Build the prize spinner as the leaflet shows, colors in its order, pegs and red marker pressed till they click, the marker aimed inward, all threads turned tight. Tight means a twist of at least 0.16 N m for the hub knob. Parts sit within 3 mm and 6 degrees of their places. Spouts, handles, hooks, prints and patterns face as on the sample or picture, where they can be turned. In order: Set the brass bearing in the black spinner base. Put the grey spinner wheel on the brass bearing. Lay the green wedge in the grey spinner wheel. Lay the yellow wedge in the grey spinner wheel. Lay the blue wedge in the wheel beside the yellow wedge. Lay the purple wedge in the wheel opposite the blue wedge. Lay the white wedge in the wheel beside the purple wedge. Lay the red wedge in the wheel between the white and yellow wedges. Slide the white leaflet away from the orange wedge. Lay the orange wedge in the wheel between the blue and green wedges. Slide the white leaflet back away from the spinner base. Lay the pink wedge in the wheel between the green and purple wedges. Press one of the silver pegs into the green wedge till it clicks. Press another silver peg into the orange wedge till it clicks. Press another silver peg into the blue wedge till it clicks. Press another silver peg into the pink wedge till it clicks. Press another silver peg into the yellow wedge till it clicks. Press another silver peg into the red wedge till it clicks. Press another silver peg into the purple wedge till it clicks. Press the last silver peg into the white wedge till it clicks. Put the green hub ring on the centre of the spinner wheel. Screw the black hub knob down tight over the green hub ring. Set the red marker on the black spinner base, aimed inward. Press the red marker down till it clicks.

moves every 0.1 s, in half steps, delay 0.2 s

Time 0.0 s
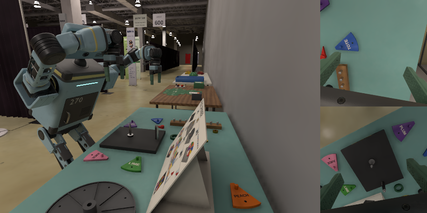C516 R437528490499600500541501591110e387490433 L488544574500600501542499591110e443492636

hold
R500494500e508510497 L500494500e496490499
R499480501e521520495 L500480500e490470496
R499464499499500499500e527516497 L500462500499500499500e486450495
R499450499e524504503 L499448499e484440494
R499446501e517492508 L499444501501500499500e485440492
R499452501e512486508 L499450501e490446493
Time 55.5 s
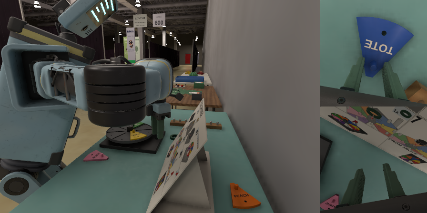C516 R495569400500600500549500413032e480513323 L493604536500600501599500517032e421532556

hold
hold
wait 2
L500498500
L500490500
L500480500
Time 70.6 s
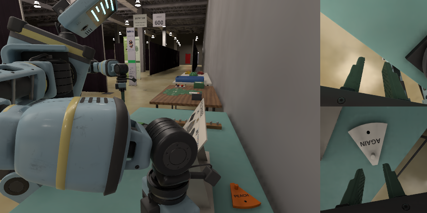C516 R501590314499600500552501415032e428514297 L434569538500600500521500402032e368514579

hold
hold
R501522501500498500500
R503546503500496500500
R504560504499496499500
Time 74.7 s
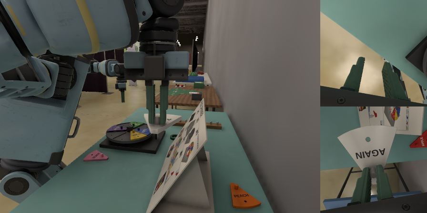C516 R495532339498600498600502500011e434499299 L434569538500600500521500402032e368514579

R472528620503442503500
R474520622503440503500
R474510625503440503500
R474504625502442504500e647574579
R475496623502442504500e641550600
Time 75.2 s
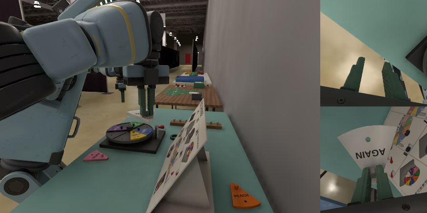C516 R487538372498600499585502553011e458509306 L434569538500600500521500402032e368514579

R475490623501440501500e622512607
R472492623503442503500e600482607
R467500623503442503500e583464608
R462516619503442503500e565454601
R459528617503442503500e552450604
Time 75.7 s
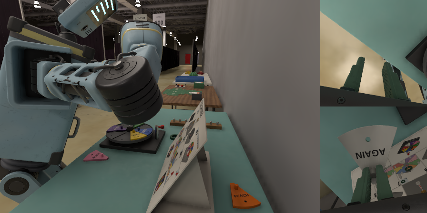C516 R479536405497600497544504590011e489511335 L434569538500600500521500402032e368514579

R457546610503444503500e545478608
R456558603503446503500e540512614
R454568593504450504500e530536610
R451576587504450504500e521546608
R450582582503454503500e511552604
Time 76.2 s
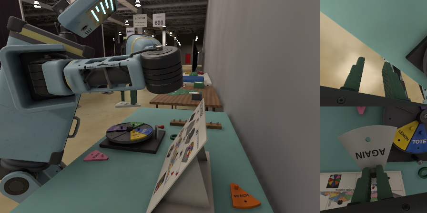C516 R466549433497600496494503600011e501508366 L434569538500600500521500402032e368514579

R449588578503456503500e502556599
R450592573503458503500e493560591
R450596568503460503500e486562584
R451594566503464503500e481558577
R452590562502468504500
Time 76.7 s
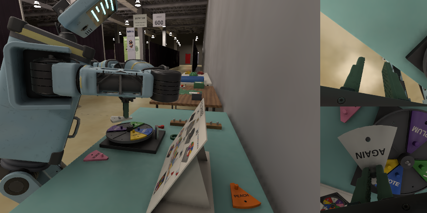C516 R452573453496600496454502589011e500523393 L434569538500600500521500402032e368514579

R463570547503482503500
R476546532
R489524515501500501500
hold
hold
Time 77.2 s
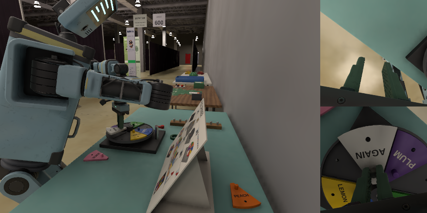C516 R444589464495600497441500581011e496532405 L434569538500600500521500402032e368514579

hold
R500506503
R501514501
R500516500500498500500
R501512501
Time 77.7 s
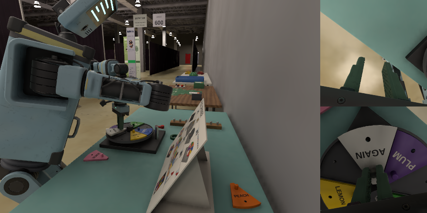C516 R444590464495600497441500581011e495533405 L434569538500600500521500402032e368514579

R503508503
R504504501
R506502503
R506500503501500499500
R503500503504500496500
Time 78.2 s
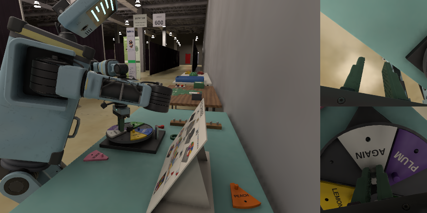C516 R445592465495600497440500580011e495534405 L434569538500600500521500402032e368514579

R501502501504500493500
R500502500503502494500
R500502500503500497500
hold
R499500499501500499500
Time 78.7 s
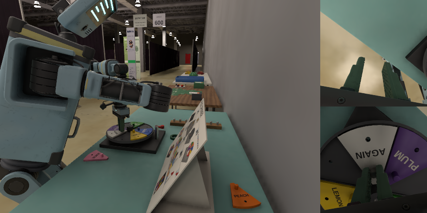C516 R445593465499600499440500580011e495534405 L434569538500600500521500402032e368514579

hold
hold
R500502500500500500511
hold
R500500500
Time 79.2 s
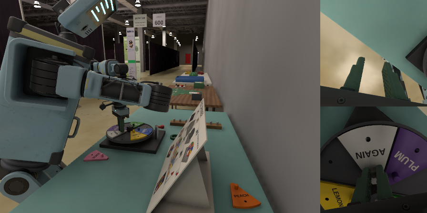C516 R445593465500600500440500580017e495534405 L434569538500600500521500402032e368514579

hold
hold
R504494496
R511486485500500500510
R528466463500506500500
R545444438500512500500
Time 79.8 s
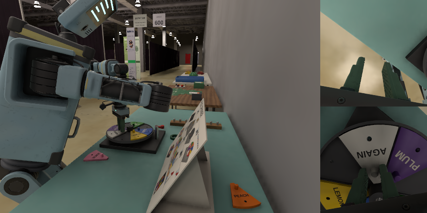C516 R446591463500600500440500580030e496533404 L434569538500600500521500402032e368514579

R555432421500518500500
R558428415500524500500
R558428415499528501500
R559430413497530500500
R561432412499532499500
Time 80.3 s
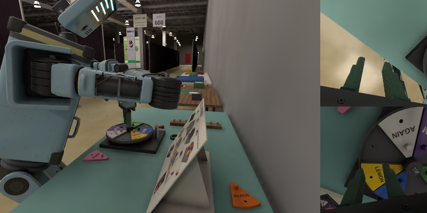C516 R460574444499600501456499590032e501522377 L434569538500600500521500402032e368514579

R560434409500534500500
R559440408499534501500e464462376
R559442405497536500500e453462382
R559446405499536499500
R560450403499538499500
